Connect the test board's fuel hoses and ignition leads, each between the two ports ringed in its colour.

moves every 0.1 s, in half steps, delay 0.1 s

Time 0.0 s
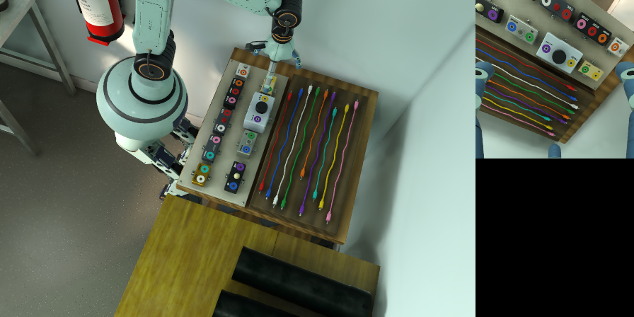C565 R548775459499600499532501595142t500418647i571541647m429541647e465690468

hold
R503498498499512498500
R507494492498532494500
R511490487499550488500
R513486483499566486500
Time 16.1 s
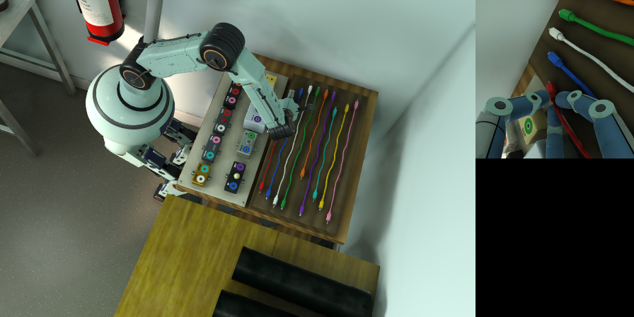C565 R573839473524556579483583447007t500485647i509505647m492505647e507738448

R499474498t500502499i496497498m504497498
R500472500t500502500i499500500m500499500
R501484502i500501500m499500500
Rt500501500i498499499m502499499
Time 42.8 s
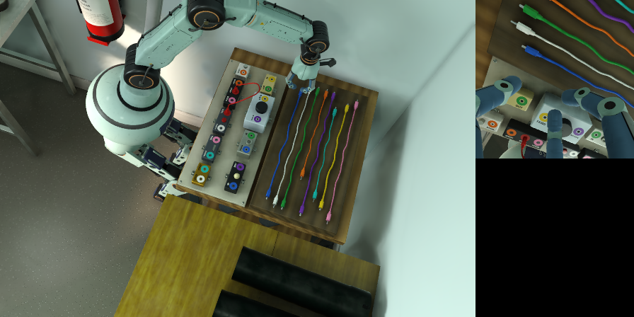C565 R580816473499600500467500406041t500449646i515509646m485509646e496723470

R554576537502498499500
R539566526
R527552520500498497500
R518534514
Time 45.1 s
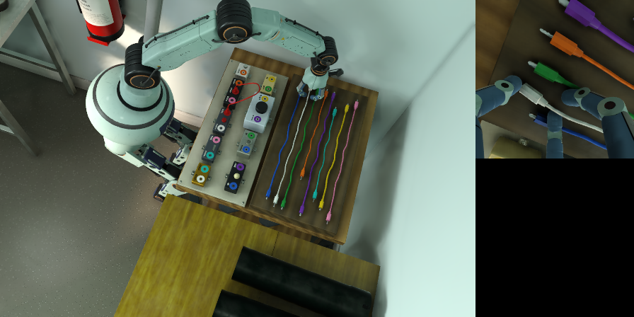C565 R594842483501600501468501405041t500450647i515509646m485509646e515741475

Ri497498500m503498500
Ri497498500m503498500
Ri497498500m503498500
Rt500500501i497498500m503498500
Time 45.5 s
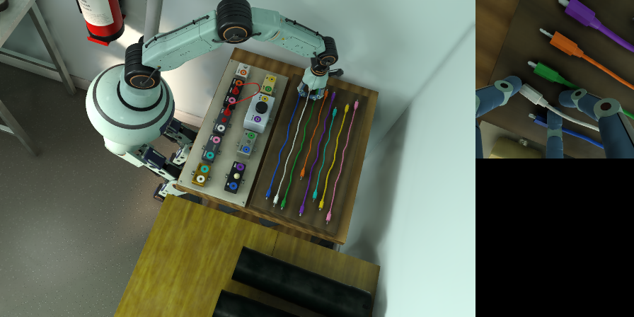C565 R594842483501600501468501405036t500450646i512507646m488507646e515741475

hold
hold
hold
R496500495537498490500t500505500
R493498490575498477500
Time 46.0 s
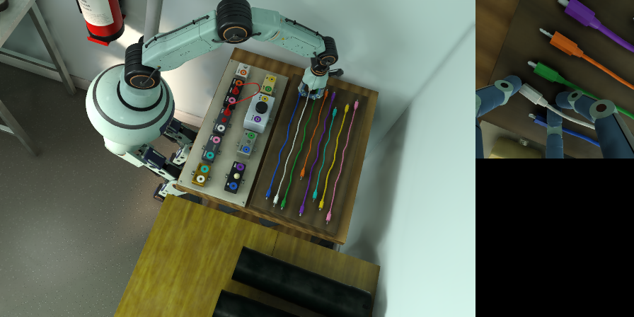C565 R594842483501600501468501405031t500449647i509505646m491505646e515741475

R494496482588500471500t500505500
R498496484588502468500t500505500
R502498486578502470500t500505500
R503498488564500476500t500505500
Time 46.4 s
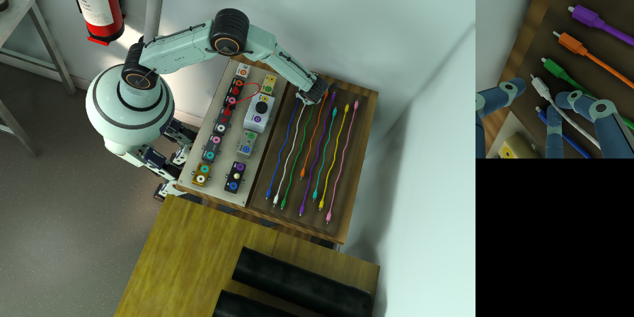C565 R592841483517581557474559424027t500456647i508505646m491504646e513740460

R501498492543500484500t500505499
Rt500506499
Rt500505500
Rt500504500
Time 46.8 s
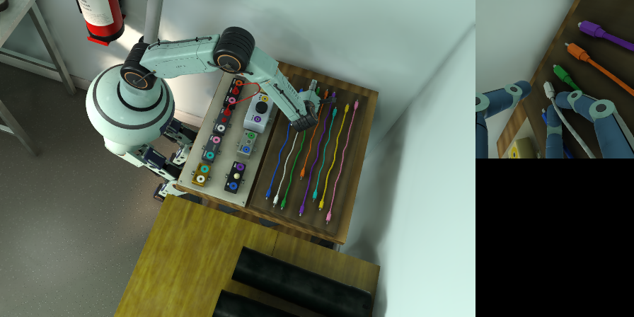C565 R593840482526557578482582446022t500462646i509505646m491504646e516746452

Rt500504500
Rt500505500
hold
Rt500504500
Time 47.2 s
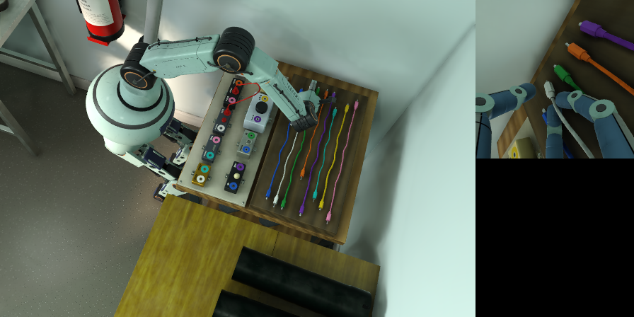C565 R593840482526556579483583446019t500468646i509505646m491504646e516746452

R500498500t500505500
hold
Rt500505500
Rt500505500
